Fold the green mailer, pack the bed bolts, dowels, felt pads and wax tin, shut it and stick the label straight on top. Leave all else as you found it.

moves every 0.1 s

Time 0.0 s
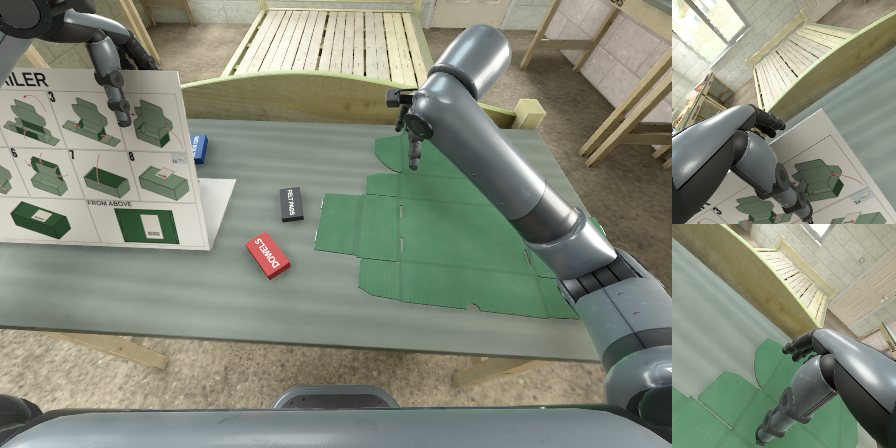C554 R532588364500600500499500600096t517487622i529606624m506607625r482607621e588588287 L417556354500600500501500400096t517513622i529394623m506393625r482393621e375561268 E500554

hold
R500497500 L500497500
R500490500e500491500 L500490500e500491500
R500482500e500482500 L500482500e500482500
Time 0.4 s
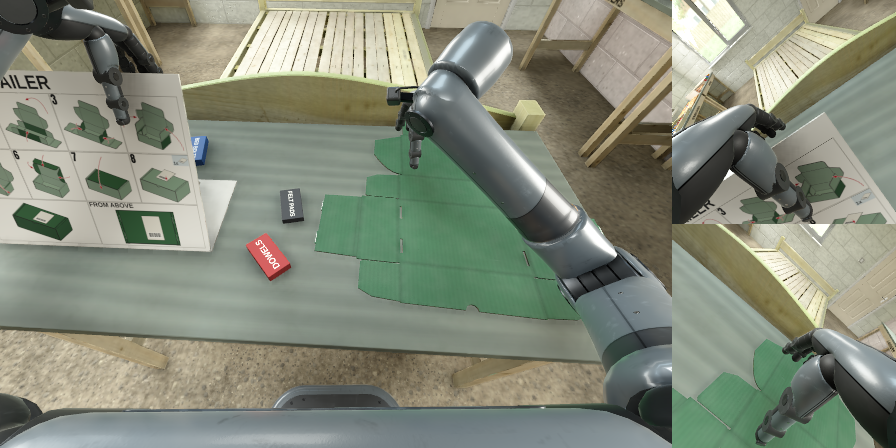C554 R532587364500600500499500600096t517487622i529606624m506607625r482607621e588589287 L417555354500600500501500400096t517513622i529394623m506393625r482393621e375562268 E500554

R500476499e500477501 L500476499e500477500
R500476499e499478502 L500476499e500478501
R500477500e499479501 L500478500e500479501
R500483500e500481498 L500484500e500481499
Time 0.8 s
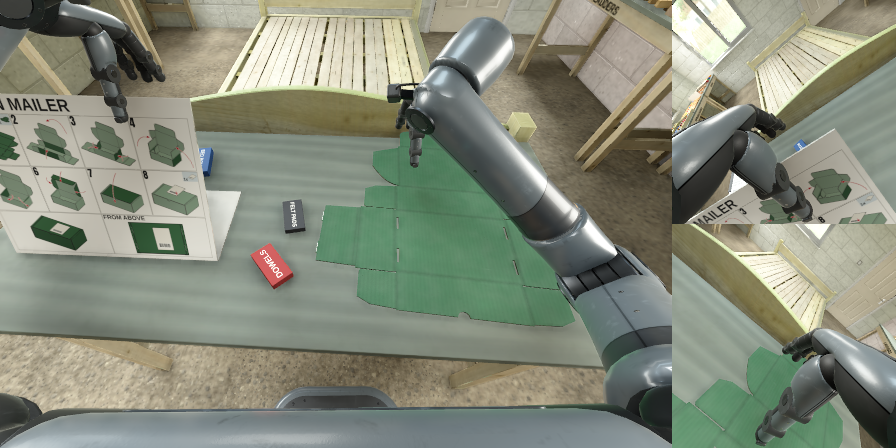C554 R532586364500600500499500600096t517487622i529606624m506607625r482607621e588587287 L417554354500600500501500400096t517513622i529394623m506393625r482393621e375560268 E500554

R500493500e501488497 L500492500e499489497
hold
hold
hold
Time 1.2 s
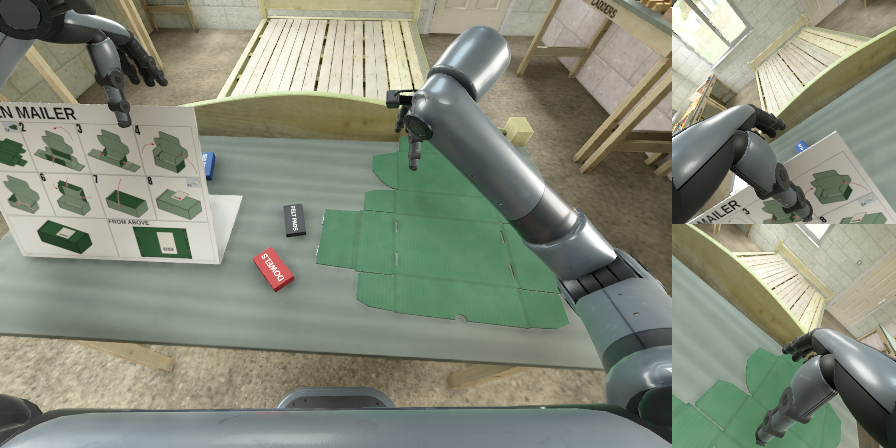C554 R532588364500600500499500600096t517487622i529606623m506607625r482607621e588588286 L417556354500600500501500400096t517513622i529394623m506393625r482393621e375561268 E500554

hold
R520497491503497501500t500502501i500498501m500498500r500498500 L523497498502506499500t500498501i500502501m500502500r500502500
R539496483505494501500t500507502i499493501m500492500r501492500 L545496497504512498500t500493502i499507501m500508500r501508500
R549497479506493501500t500511501i499489501m500488500r501488500 L556494496505514497500t500489501i499511501m500512500r501512500
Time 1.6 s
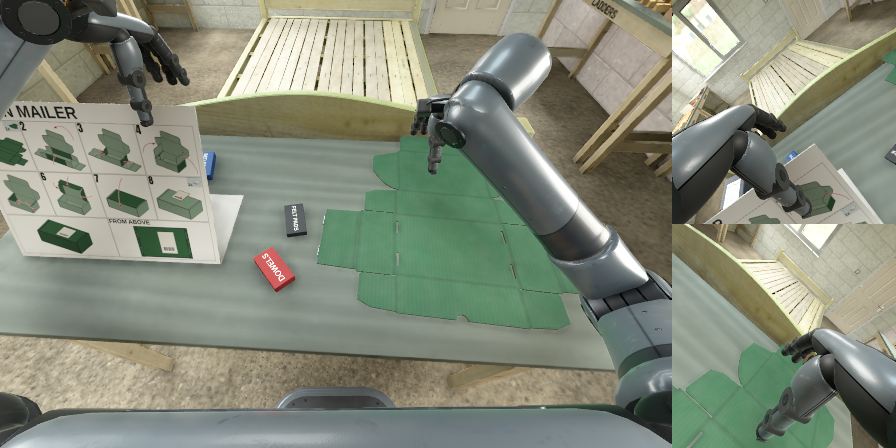C554 R540587361499600503495497600096t517490623i529603625m506604625r482603621e595589279 L426555353501600503493503400096t517510623i529397625m506396625r482396621e377562271 E500554

R550497480506493502500t500511501i499488500m500488500r501489500 L556494496506514497500t500489501i499512500m500512500r501512500
R547497480506493502500t500512500i499489500m500488500r501489500 L553497497505514497500t500488500i499511500m500512500r501512500
R545496480506494501500t500511500i499488500m500488500r501488500 L551500497505514497500t500489500i499512500m500512500r501512500
R546496480506494501500t500511500i499489500m500488500r501488500 L552504497505513497500t500489500i499511500m500512500r501511500
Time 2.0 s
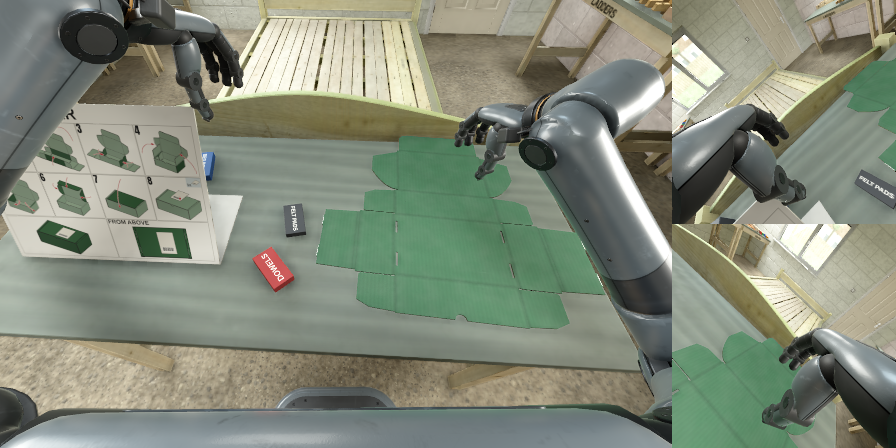C554 R563585352495599514484485598062t517507624i527585625m506586625r484586621e605592259 L452554352507599510470512405062t517493624i527415625m506414625r484415621e382564279 E500554

R548497481506493501500t500504500i500498500m500499500r501494500 L553508498505512497500t500496500i500502500m500501500r501506500
R548497481506493501500t500513499i500493499m500497499r500497500 L553512499504512497500t500487499i500507499m500503499r500503500
R547497481506494501500t500502500i500498500m500497500 L551515499504511497500t500498500i500502500m500503500
R547497480506494501500t500503500i500497500m500497500r500499500 L549517499504511497500t500496500i500504500m500503500r500501500
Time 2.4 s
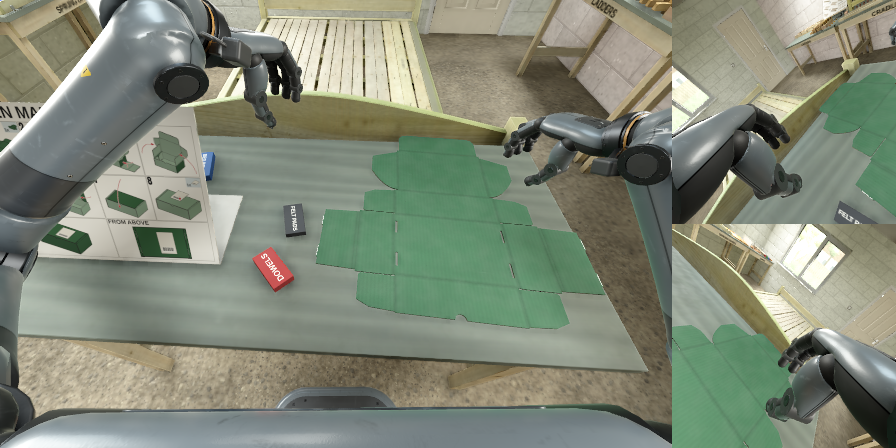C554 R583584343492597523474476594048t517515624i526579624m506581624r484581621e606596241 L475560352513598515455519413048t517485624i526421624m506419624r484419621e390568287 E500554

R547497480506493501500t500498500i500501500 L549517499504511497500t500502500i500499500
R547497481506493501500t500499500i500501500 L550517499504511497500i500499500
R547497481506493501500e494506487 L550517499504510497500
R547497481506493501500 L550517500504510498500
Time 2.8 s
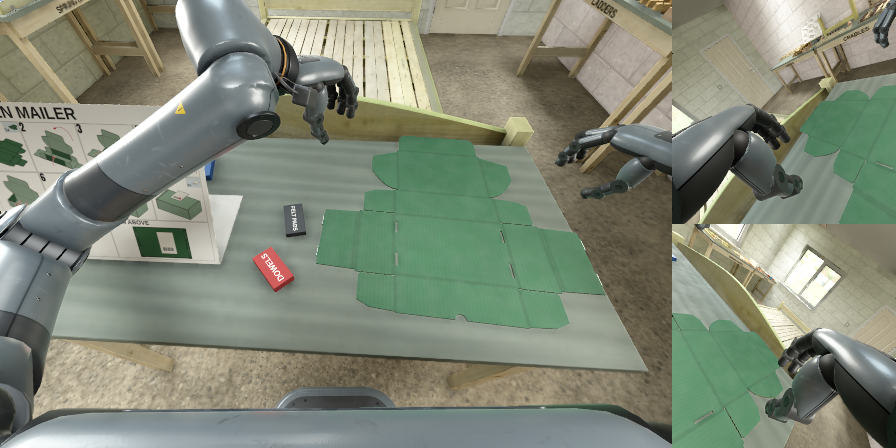C554 R603582335487594531465466588050t517514624i527580625m506581624r484581621e604599232 L497567352519597518443525422050t517486623i527420625m506419624r484420621e400573293 E500554

R543497482505494501500 L550517499505511498500
R527498489503496501500 L550517499505511497500
R509500496 L550517499504511497500
R500500500 L549517500504511497500
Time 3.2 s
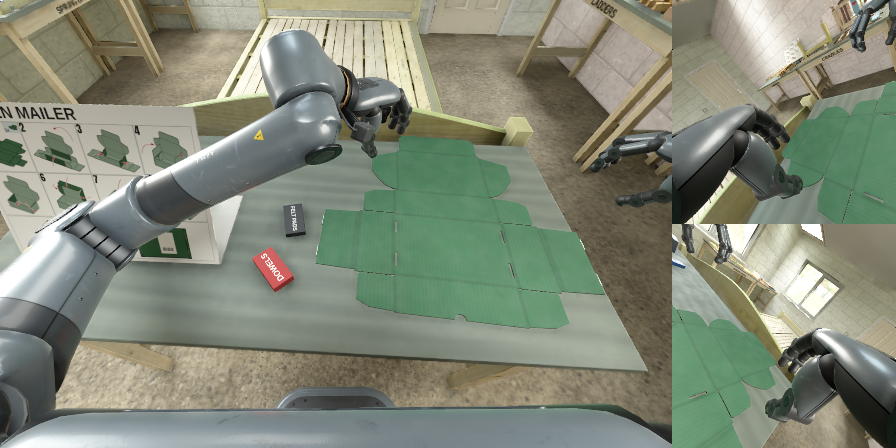C554 R613582332484592534461462584050t517514624i527580625m506581624r484581621e603599230 L516574352524595520433531433050t517486623i527420625m506419624r484420621e412577298 E500554

L549517500504510497500
L549518500504510497500
L547516499504510498500
L529510500503506498500
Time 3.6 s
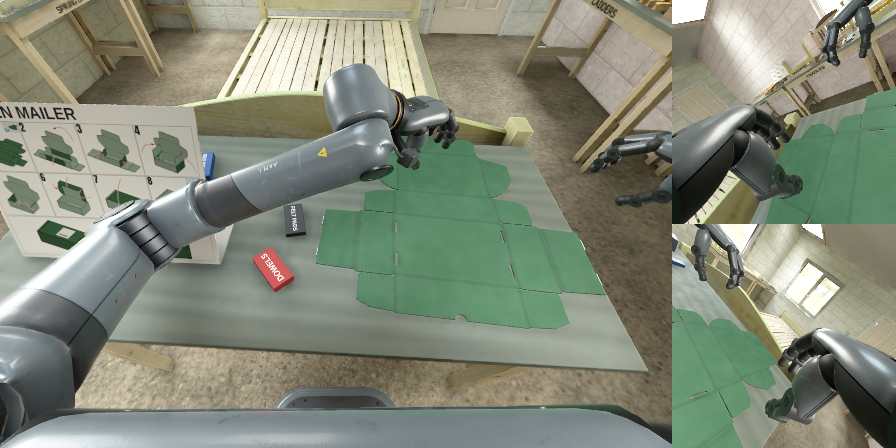C554 R613582332484593534462463584050t517514624i527580625m506581624r484581621e604599230 L537581352529593521424536446050t517486623i527420625m506419624r484420621e425580301 E500554

L509503500501502499500
hold
hold
L499500501
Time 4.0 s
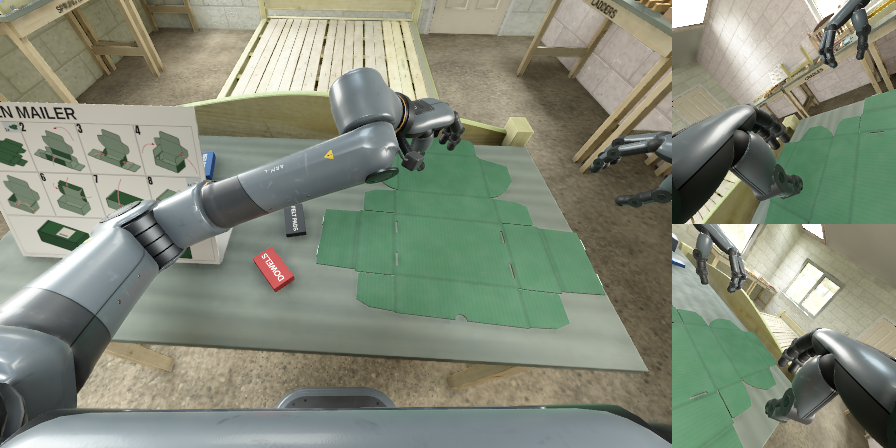C554 R613582332484593534462463584050t517514624i527580625m506581624r484581621e604599230 L540582352531593521423537448050t517486623i527420625m506419624r484420621e427580302 E500554

R501500500
R501500500
L499500501
hold
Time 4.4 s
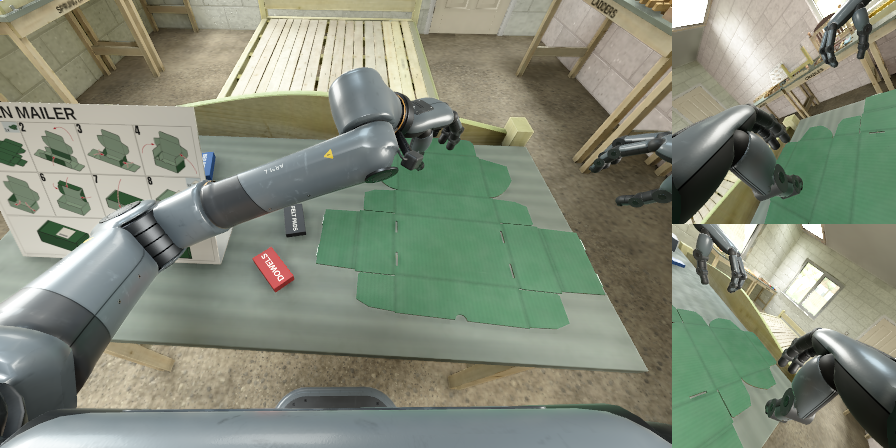C554 R613582332484593534462463584050t517514624i527580625m506581624r484581621e604599230 L540582352531593521423537448050t517486623i527420625m506419624r484420621e427580302 E500554

R501500500
L500499500
hold
B496500505
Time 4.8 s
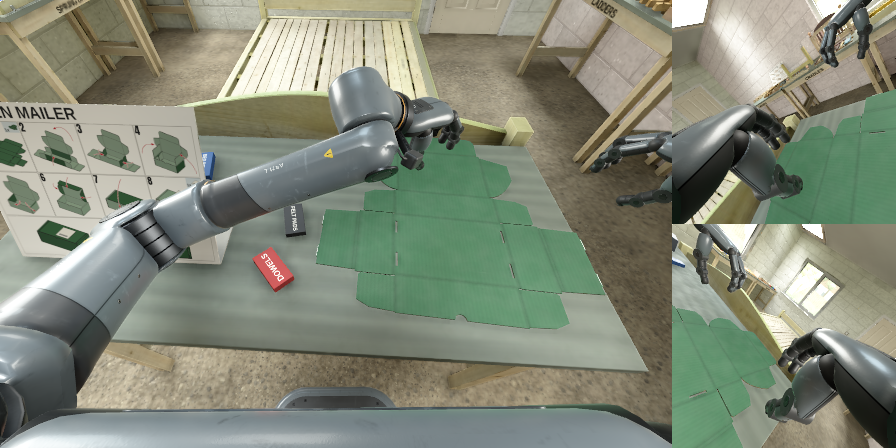C554 R613582332484593534462463584050t517514624i527580625m506581624r484581621e604599230 L540582352531593521423537447050t517486623i527420625m506419624r484420621e427580302 E500554

B483500519
R499499499 L499499499 B468499537
R497497496 B458498549
B458498549
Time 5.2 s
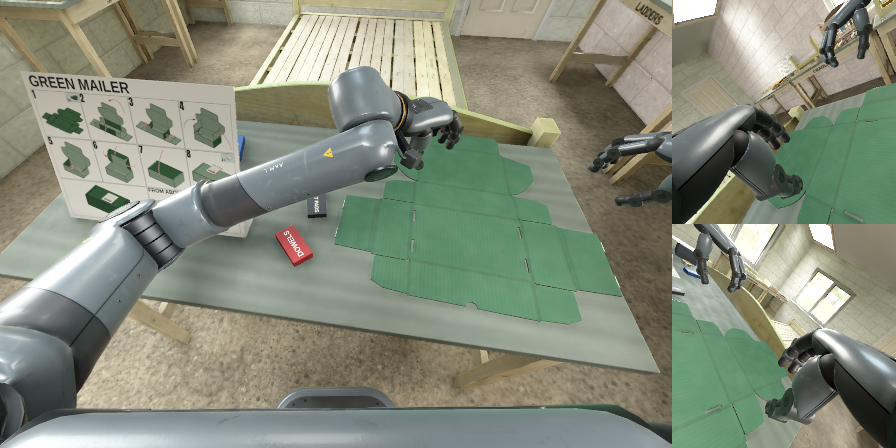C554 R613582332484593534461462584050t517514624i527580625m506581624r484581621e604599231 L540582352531593521423537448050t517486623i527420625m506419624r484420621e429580306 E500554

B468499535
B485500516
R504504504 L503504504
hold
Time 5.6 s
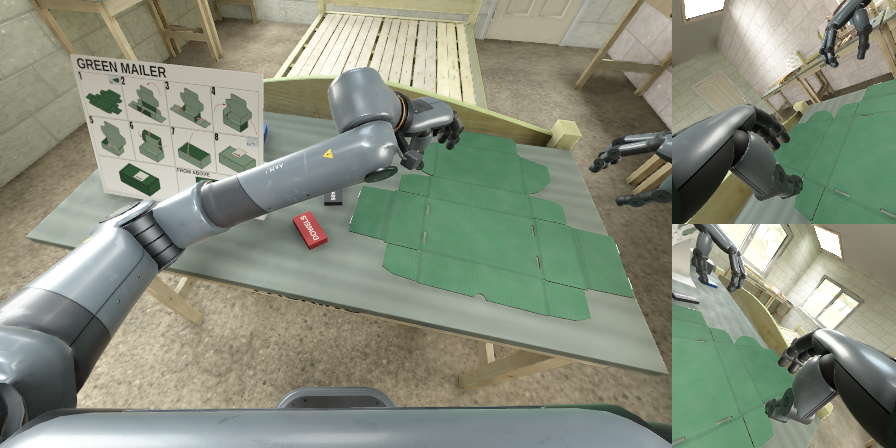C554 R613582332484593534462463584050t517514624i527580625m506581624r484581621e603599230 L540582352531593521423537447050t517486623i527420625m506419624r484420621e426580301 E500554

R500500501
L499498498
hold
hold
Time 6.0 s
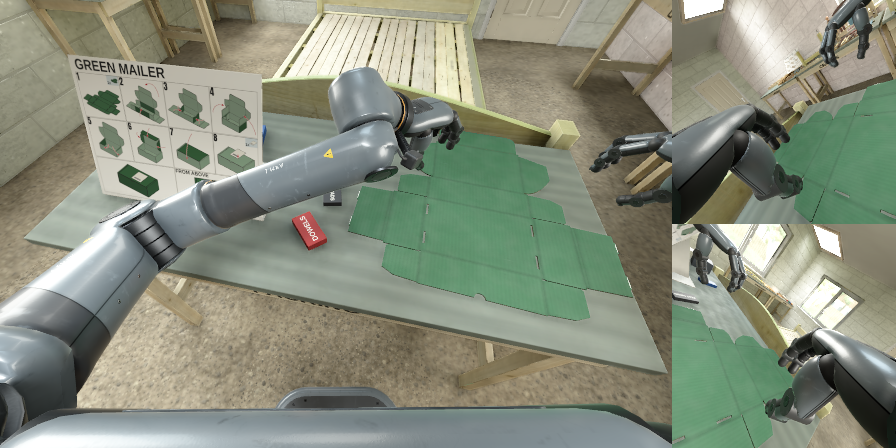C554 R613582332484593534462462584050t517514624i527580625m506581624r484581621e604599231 L540582352531593521423537448050t517486623i527420625m506419624r484420621e427580302 E500554

hold
hold
hold
E499499
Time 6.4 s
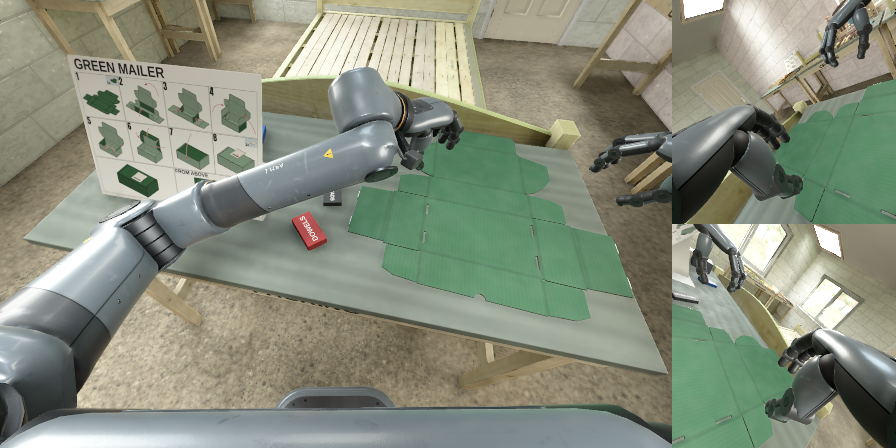C554 R613582332484593534462463584050t517514624i527580625m506581624r484581621e604599231 L540582352531593521423537448050t517486623i527420625m506419624r484420621e427580302 E500554

E485494
E463485
E444478
E443478
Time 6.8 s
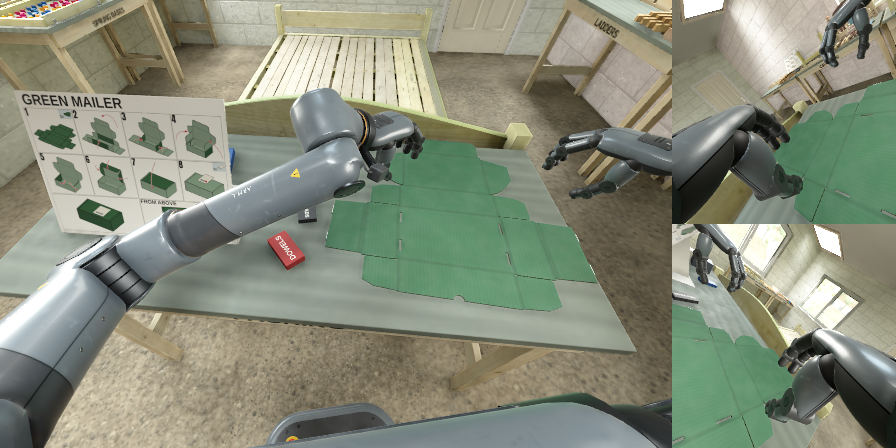C550 R596583348479593531449463577050t517514624i527580625m506581624r484581621e602600246 L520583357527593526432537436050t517486623i527420625m506419624r484420621e417581289 E491550

hold
hold
hold
hold
hold
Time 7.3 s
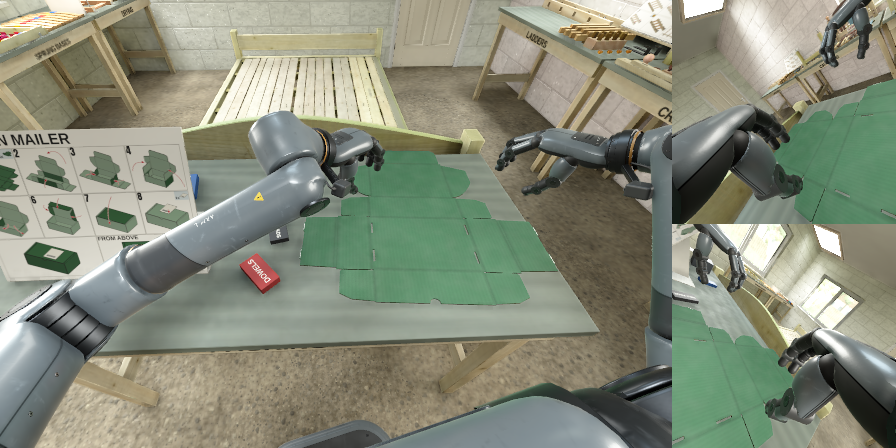C548 R584584356476593529442463572050t517514624i527580625m506581624r484581621e600601256 L508584358524593528439537430050t517486623i527420625m506419624r484420621e411582281 E485548

hold
hold
R507515515499503499500 L493515515499497501500
R514530531498506499500 L487530531498494501500
R517537539498507498500 L485538538497493501500
